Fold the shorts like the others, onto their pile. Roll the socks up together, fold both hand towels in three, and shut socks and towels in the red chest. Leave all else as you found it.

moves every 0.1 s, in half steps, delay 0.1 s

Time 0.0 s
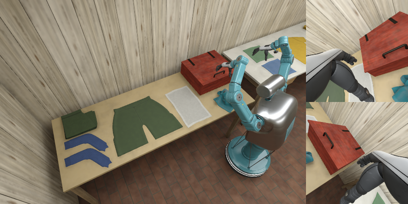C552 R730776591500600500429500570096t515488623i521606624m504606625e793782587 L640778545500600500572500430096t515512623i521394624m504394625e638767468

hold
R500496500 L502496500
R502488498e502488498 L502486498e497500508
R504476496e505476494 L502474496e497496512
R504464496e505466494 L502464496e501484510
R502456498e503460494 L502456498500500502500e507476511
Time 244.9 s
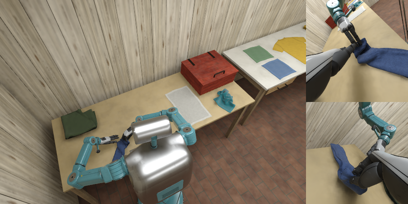C552 R429859434473594481423466445002t516536625i521552626m504554626e527803458 L394857418502600493431497428030t556396574i527356596m504346602e368801336

R511440517511494485500 L508498499500498500500
R512442519511494485500 L516496495502494500500
R514446523511496485500 L525494490504490498500
R514454523511496485500 L533494489504488498500
R516468526511494485500 L539494489504486500500
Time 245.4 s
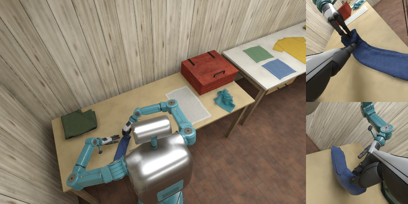C552 R433844440487599490422483440002t516536625i521552626m504554626e526786464 L398856417503600495435498424030t556396574i527356596m504346602e368800334

R518482528512494483500e488460503 L543496488504486500500
R521494532514494481500e488462501 L543496488504484498500
R525502536516494481500 L545496490504484498500
R529510539518494480500 L545498492504484498500
R530514541518494480500m501486492 L545500494504484498500
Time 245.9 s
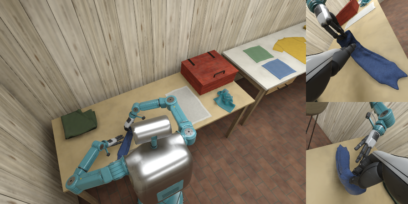C552 R439841449503600503424504435002t516535625i521552626m504553626e524776464 L409854414503600499446501416030t556396574i527356596m504346602e369799329

R529516539518494480500 L545500494504486498500
R529518537518494480500 L547502496504488500500
R527524535520494480500 L546504498502488500500
R527530533520496480500e482490494 L544506498502488500500
R526536528520496482500e479492492 L544508498502488500500e517532508
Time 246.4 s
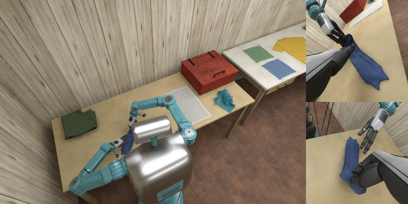C552 R448846459521596520431529434002t516535625i521552626m502552625e520773464 L422855413504600503458504410030t556396574i527356596m504346602e371805328

R522538526520496482500 L546510498502488500500
R516536520520498482500 L546512498502488500500
R511534515520498480500i496471484 L544514500502488500500
R507528511520498480500 L544516502502488502500
R504524504520500482500 L544518502502488502500
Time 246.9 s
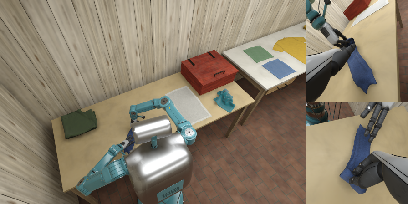C552 R453855466535587535439550438002t516535625i521551626m502552625e514772461 L433858413503600505467506406030t556396574i527356596m504346602e378816330

R502520502515500485500 L542516502502488500500
R500514500513500487500t504541479 L538514503502490500500
R500510500511500491500e483514490 L530512505502492500500
R500506500509500493500 L522510502500494500500
L512506501
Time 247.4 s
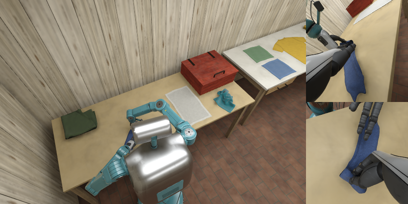C552 R454859467547575547447566447002t516534625i522551626m502551625e506775457 L443862414502600507477507403030t556396574i527356596m504346602e389827333

R498500500
hold
hold
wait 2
R502500500502498498500 L504498504
R502502502505494494500e498508496 L511496509
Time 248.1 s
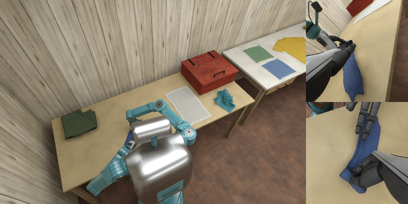C552 R454859467548574548448568448002t516534625i522551626m502551624e505775456 L444862414502600507478507403030t556396574i527356596m504346602e390829333

R502502504509492493500 L517496516498498502500
R504504504511492493500e491510493 L522494520498496502500
R504506502511494491500 L526494524498496500500
R504508502509494491500e491518491 L528494529496496500500
R502508504511492491500e493520491 L527494531496494502500
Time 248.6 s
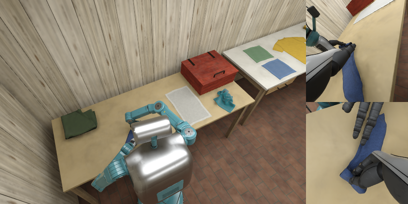C552 R455860468549566557456575450002t516534625i522551626m502551624e503777454 L450861419501600505481505402030t556396574i527356596m504346602e396833340

R504510504511492491500e491518491 L527494531498494502500
R504510502511492491500e489516489 L525498530498496500500
R502512502511490491500e489516489 L523498530496496500500
R500516504511490493500e491518489 L523498530496496500500
R501520506511490493500e493522489 L523500532498496502500
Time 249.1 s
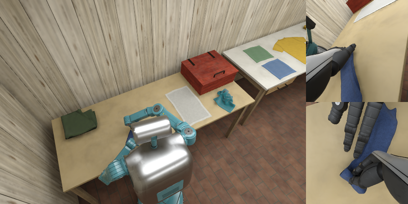C552 R456862469549557565466582454002t516534625i522551626m502551624e500782452 L456860426500600502485502401030t556396574i527356596m504346602e405837351

R502518504509492495500e495522490 L523502536498496502500
R500516502507494495500e497518490 L523502538498496500500
L523504540498498500500
L521506538498498500500
L512504523
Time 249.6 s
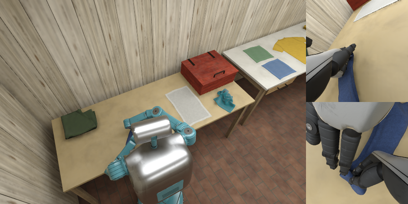C552 R456866470548550572472586458002t516534625i522551626m503551624e499787449 L463861437499600499488499401030t556396574i527356596m504346602e413838362

L505502509
hold
hold
R502500500 L499504508498500500500
L497510516496498500500
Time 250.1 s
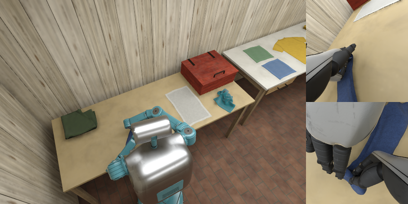C552 R456866470548550572472586458002t516534625i522551626m503551624e499787449 L464862439499600498489498401030t556396574i527356596m504346602e415838365

L498514520
L500516518498498500500
L499518514496498500500
L499520510
L499522506498500500500
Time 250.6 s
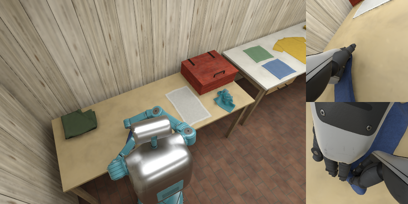C552 R456866470548550572472586458002t516534625i522551626m503551624e499787450 L464866443500600495490495401030t556396574i527356596m504346602e417837367

L500524502
Rm502489494 L500524502498500500500
R500500500 L500522500
Rt504542478 L500516500m499503503
Rm503490495 Lm498504504
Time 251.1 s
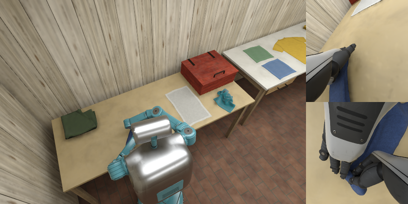C552 R456866470548550572472586458002t517534625i522551626m502550624e499787449 L464871444500600494490494401031t556396574i527356596m506344599e417838367

Lm498504505
Lm498504506
Rt504541480i496472485 Lm498505506
R502496502t502529487i498483491m502497497 Lm498506507
R502494502t499504497i500507500m501512501e508504503
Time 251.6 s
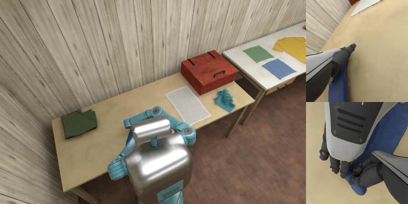C552 R456866470548550572472586458001t517534625i522551626m502549624e499787449 L464871444500600495490495401030t556396574i527356596m505345600e417838366

R502494504t498485500i500521500m502523502e510508503 Lm497505505
R502494502t498482500i501520500m501521501e508508503
R502496502t499482500i500519498m502520501e508506503
R500500498t500493499i500514497m502517500e506508501
R491500487t500499500i500511498m502516501e499514494 Lm499499499
